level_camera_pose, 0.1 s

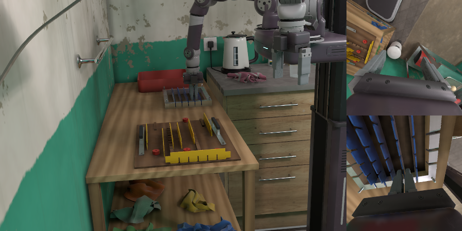R 72 529 1964, 0 100 0, 100 0 7, 10. L 306 253 1095, 1 100 0, 41 0 -91, 94. Base. Camera 571, -2 30 95, 100 6 0
R518632741500600500600500507010 L577563524501600500541500409094 B500500500

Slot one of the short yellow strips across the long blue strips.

R518631741500600500600500507017
